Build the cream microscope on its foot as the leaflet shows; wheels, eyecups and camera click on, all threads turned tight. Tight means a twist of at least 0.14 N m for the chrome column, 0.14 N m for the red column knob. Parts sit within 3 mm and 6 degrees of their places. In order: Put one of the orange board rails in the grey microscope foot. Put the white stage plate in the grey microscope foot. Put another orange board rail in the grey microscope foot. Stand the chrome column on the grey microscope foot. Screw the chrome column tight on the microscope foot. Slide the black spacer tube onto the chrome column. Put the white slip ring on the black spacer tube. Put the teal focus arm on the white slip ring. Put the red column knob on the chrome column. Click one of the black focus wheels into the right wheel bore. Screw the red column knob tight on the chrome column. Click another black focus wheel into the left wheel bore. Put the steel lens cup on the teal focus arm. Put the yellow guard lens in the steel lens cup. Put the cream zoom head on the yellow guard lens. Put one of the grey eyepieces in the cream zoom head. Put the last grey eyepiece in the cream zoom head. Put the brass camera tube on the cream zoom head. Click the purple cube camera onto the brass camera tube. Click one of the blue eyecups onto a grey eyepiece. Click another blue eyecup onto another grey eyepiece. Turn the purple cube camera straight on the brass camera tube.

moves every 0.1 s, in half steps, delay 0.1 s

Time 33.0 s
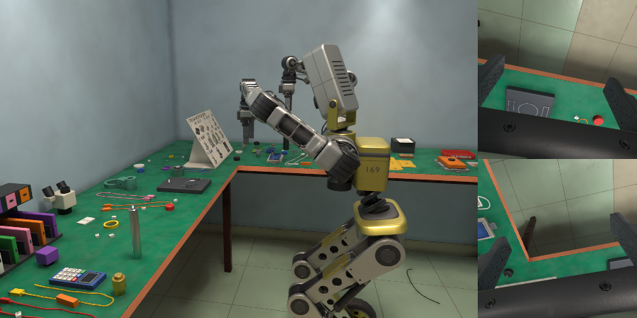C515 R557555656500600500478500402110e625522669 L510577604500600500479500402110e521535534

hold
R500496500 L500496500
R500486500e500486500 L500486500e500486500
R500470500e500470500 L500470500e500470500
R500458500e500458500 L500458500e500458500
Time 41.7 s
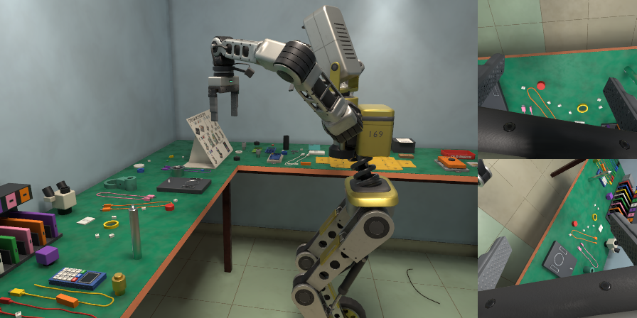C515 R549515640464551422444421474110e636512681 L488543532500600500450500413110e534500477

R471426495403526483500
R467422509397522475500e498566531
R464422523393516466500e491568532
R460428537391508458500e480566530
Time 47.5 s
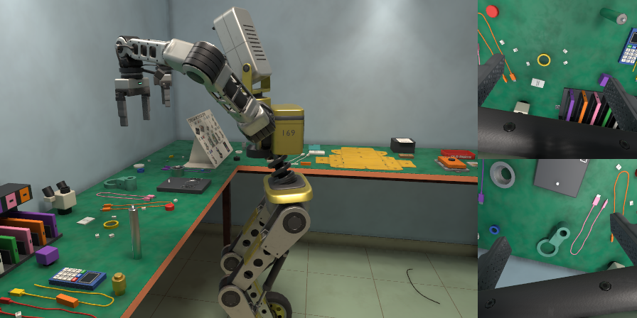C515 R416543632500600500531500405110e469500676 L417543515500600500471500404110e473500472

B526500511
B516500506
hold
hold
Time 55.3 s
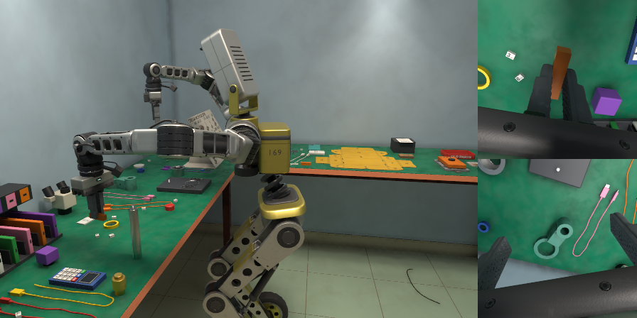C515 R416560637500600500526500403110e478518679 L395608494501600500453500412012e459546464

B453502433
R503500502 B449503428
L500498500 B448504426
B450504428
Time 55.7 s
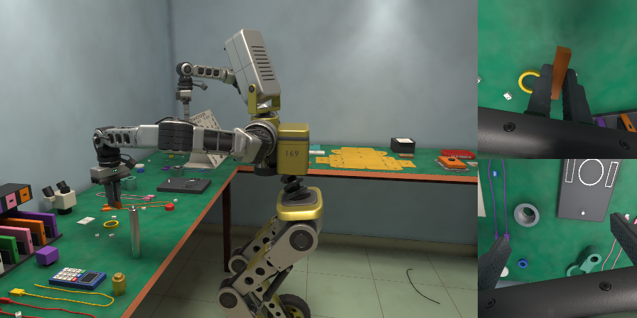C515 R452560654500600500506500400110e522518683 L402608519501600500436500423012e458546476

B454503434
L500502500 B460502442
R498500499 B467502452
B476501465
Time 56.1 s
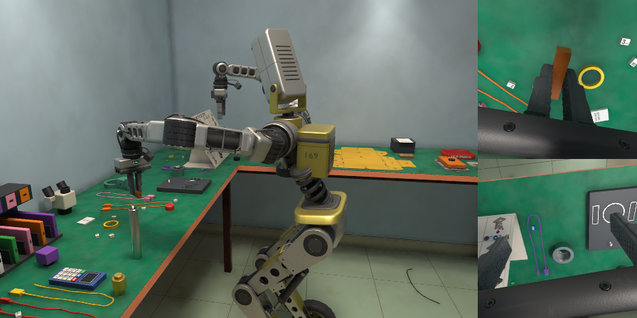C515 R487560663500600500487500401110e559518678 L413607540500600500423500437012e460546486

R496500500 L499502497 B486500480
R496502500
R496502500 L497502498
hold
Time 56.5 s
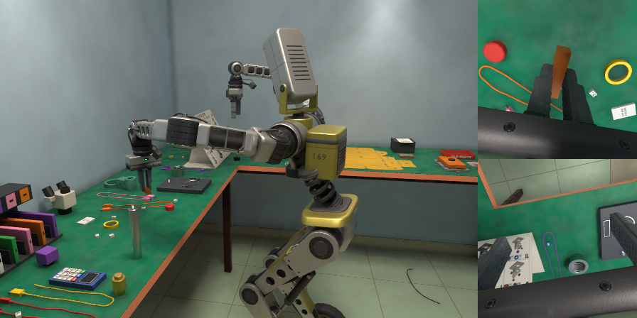C515 R497560664500600500482500402110e566518677 L416607544500600500419500441012e460546488

hold
L503498499
hold
hold
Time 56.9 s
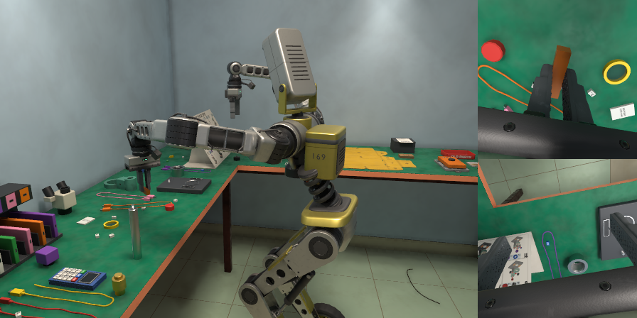C515 R496560664500600500482500402110e566518677 L416608544500600500420500441012e460546488

L513506533500490500500
L525512568500480500500
L536516594500474500500
L542516607500468500500e478488575
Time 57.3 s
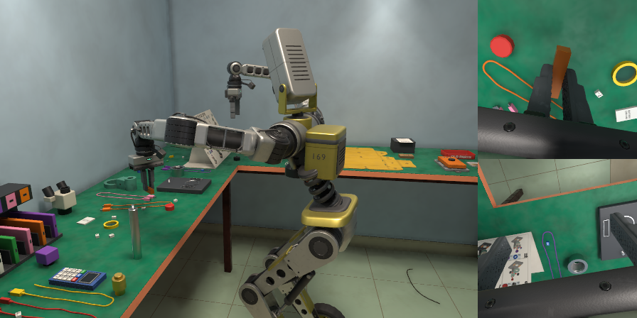C515 R496560664500600500482500402110e566518677 L420609553500600500426500433012e457545495

L545520614500466500500e481486586
L544520616502466501500e484492592
L544520616502466501500e489498595
L544518616502466501500e494502598
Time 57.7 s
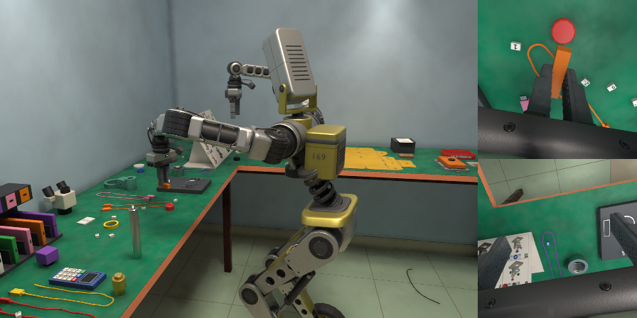C515 R496560664500600500482500402110e566518676 L429613578500600499444500417012e454543515

L545518614500466500500e501504602
L543520613500466500500e509508604
L542522607502466501500e514514603
L537524595502468501500e519518592
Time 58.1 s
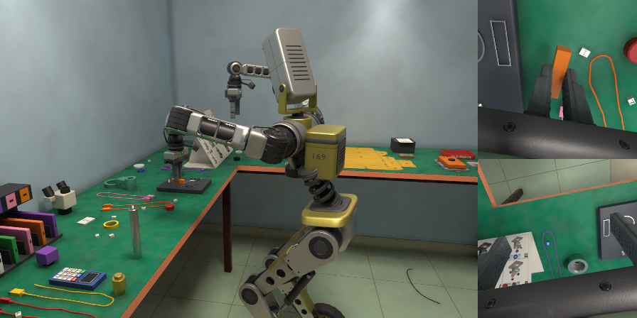C515 R496560664500600500482500402110e566518677 L438618603500600499467499406012e455545538

L526532563502480501500
L513538530
L502528508
hold
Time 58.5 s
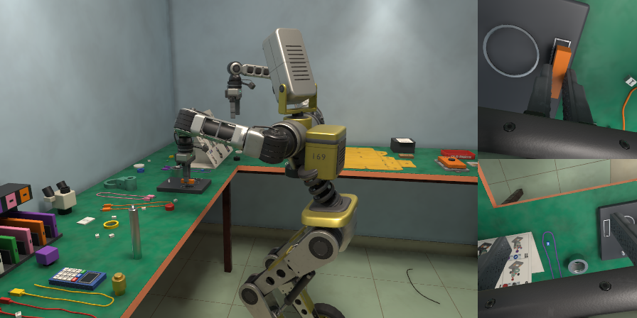C515 R496560664500600500482500402110e566518677 L443625614500600500479500402012e457549547

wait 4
L498500499
hold
hold
hold
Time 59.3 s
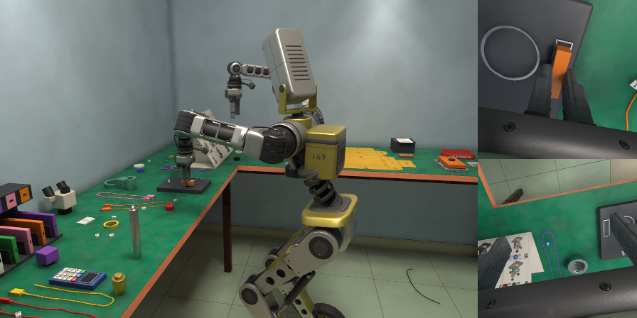C515 R496560664500600500482500402110e566518677 L443625614500600500479500402012e457550546

L500506500
L498510499499500497500
L498508499
L500502500
hold
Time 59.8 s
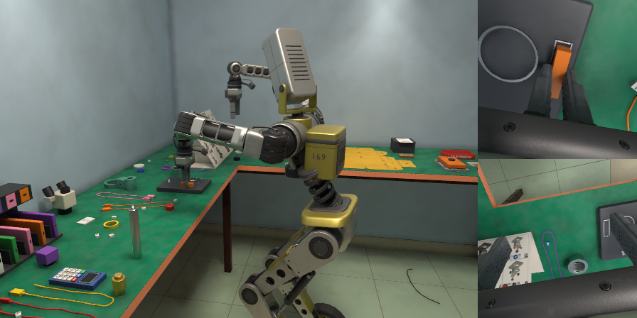C515 R496560664500600500482500402110e566518677 L443627614501600500479500402012e457551547

hold
L500504500
L500506500
L500510500
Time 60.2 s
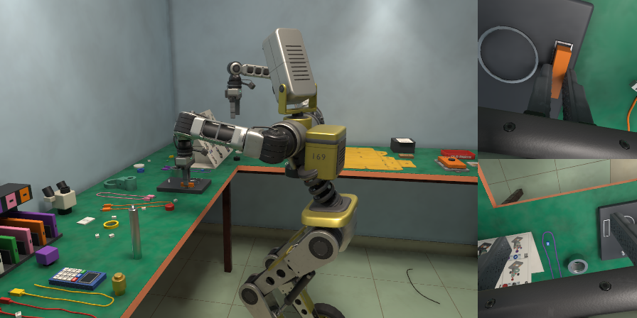C515 R496560664500600500482500402110e566518677 L443627614501600500479500402012e457551547

L500512500
hold
L500512500
hold
hold
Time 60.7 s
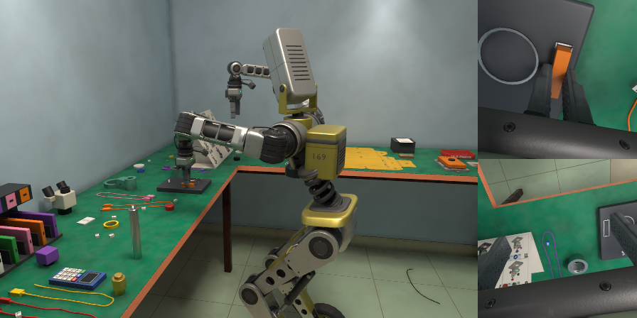C515 R496560664500600500482500402110e566518677 L443627614500600500479500402012e457551547

L498506499
L498502499
L498500499500500500500
hold
L500504500
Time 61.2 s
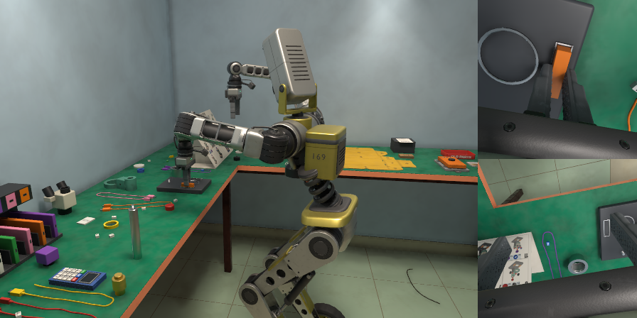C515 R496560664500600500482500402110e566518677 L443627614500600500478500402012e457551546

L500508500
hold
hold
hold
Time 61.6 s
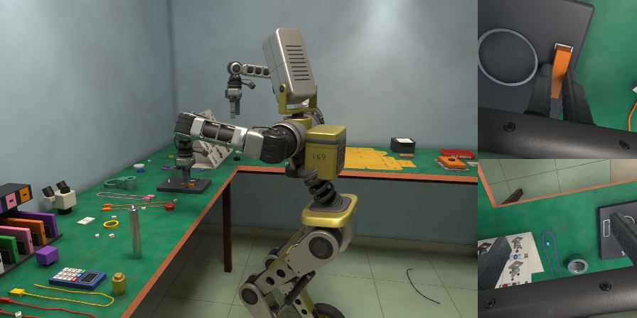C515 R496560664500600500482500402110e566518677 L443628614501600500478500402012e457551546

hold
L500504500500500500513
hold
hold
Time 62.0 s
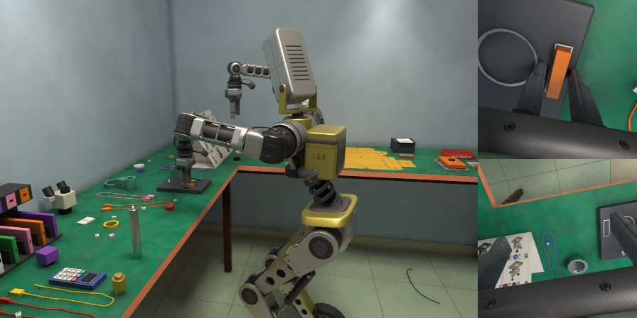C515 R496560664500600500482500402110e566518677 L443628614501600500478500402025e457552547

hold
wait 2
L500490500
L500476500
L497456494
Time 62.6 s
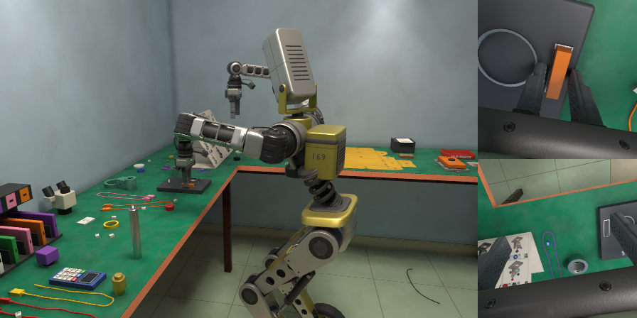C515 R496560664500600500482500402110e566518677 L443627614501600500478500402025e457551546

L494434483e501458478
L489422466
L485418450
L482420439
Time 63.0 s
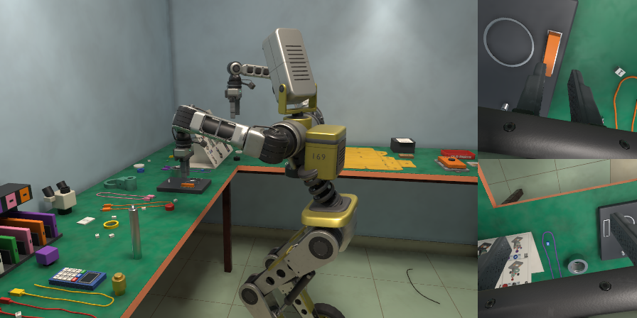C515 R496560664500600500482500402110e566518677 L441613609500600500478500402025e456542538

L480420438
L485432445e505464447
L487448458
L493468473
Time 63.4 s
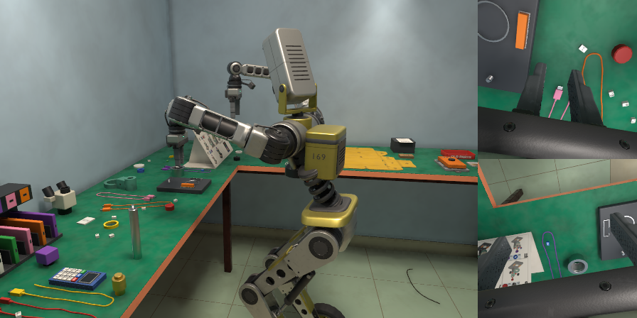C515 R496560664500600500482500402110e566518677 L438597596500600500478500402025e457534526

L497486489
hold
hold
hold
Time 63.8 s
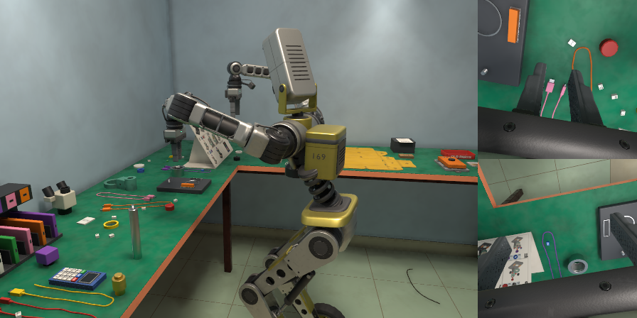C515 R496560664500600500482500402110e566518677 L437594594501600500478500402025e457534525

hold
hold
L499502502
hold
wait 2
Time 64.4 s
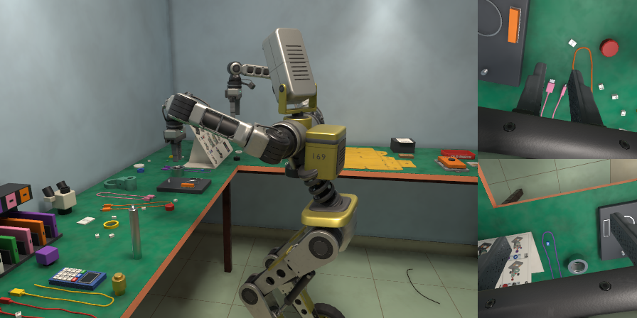C515 R496560664500600500482500402110e566518677 L437594594501600500478500402025e457534525

B501500495
B501500482
B502500464
R503500502 B503500449
L501500503 B503500441
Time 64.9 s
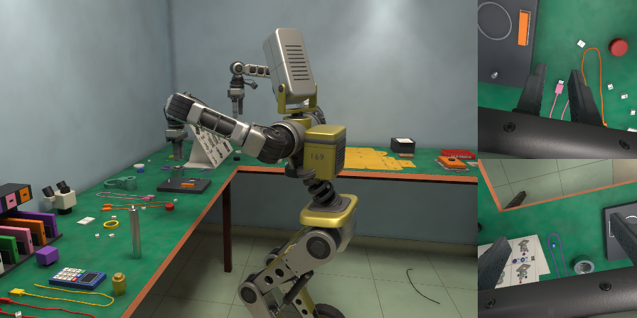C515 R503560669500600500475500403110e576518676 L439594603501600500471500404025e453534536

L501500503 B503500441
B503500448
B502500462
B501500480
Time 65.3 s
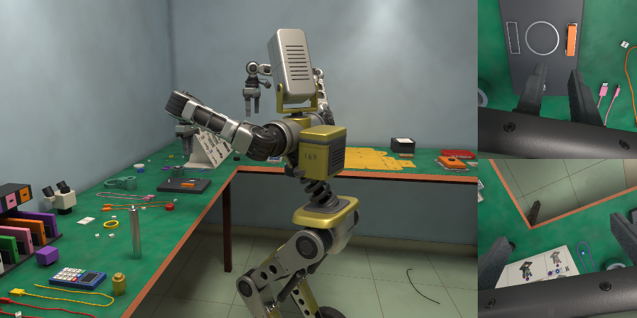C515 R520560678500600500459500409110e592518673 L446594624501600500456500410025e449534554

R498500499 L499500497 B502500491
R497500498 L498500496 B506500489
B512499477
R501500503 B518499464
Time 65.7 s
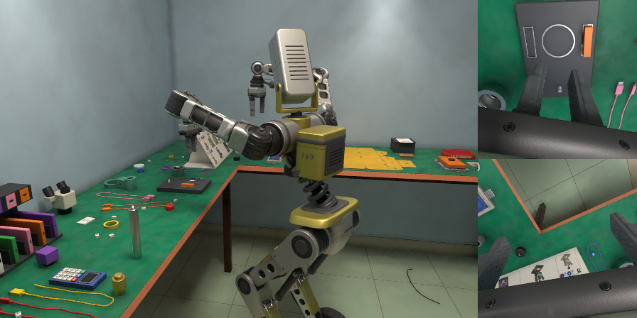C515 R524560680500600500455500411110e595518673 L448594630501600500452500412025e447534560

L502502504 B523499453
B528499444
B532498436
R502502501 L501500503 B535498430
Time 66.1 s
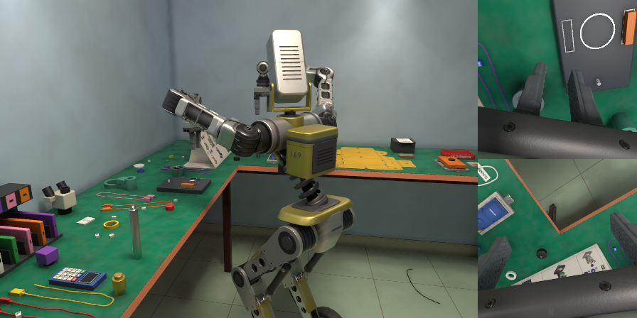C515 R534560692500600500443500418110e604518675 L451594653501600500440500420025e440534587

B537498425
L500500500500502500500 B538497422
L500500500 B539497421
B539497422
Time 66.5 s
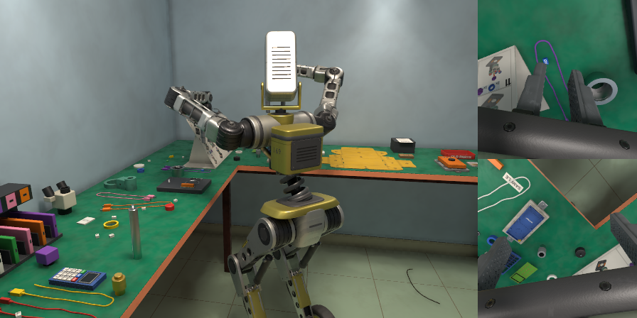C515 R553560707500600500426500433110e618518674 L464594688501600499423500436025e438534627

B538497424
B535497429
B532498435
B529499442
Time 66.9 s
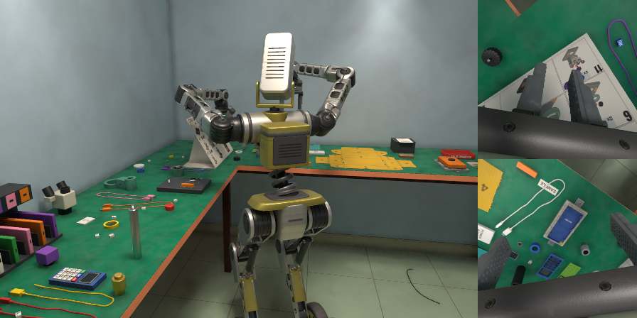C515 R575560717500600500413500451110e630518671 L483594719500600499411500455025e444534663

B525499450
L498500499 B519499460
B513499472
R498498499 B508500483
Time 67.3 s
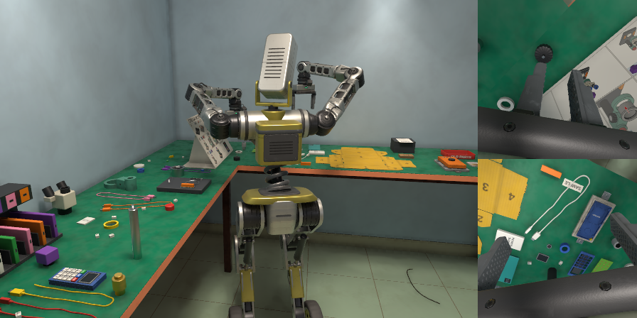C515 R589560721500600500407500464110e636518667 L498594735500600499405500468025e451534683

R497500501 L497498498500498500500
R497500501
L498500499
hold
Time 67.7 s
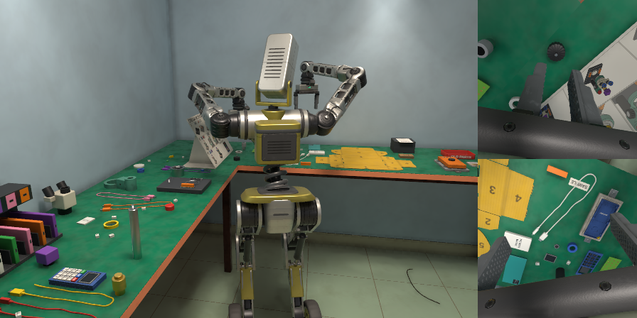C515 R590560721500600500406500466110e637518667 L500594736500600499405500469025e451534685

hold
hold
L475474495502496501540
L448446491502492504540
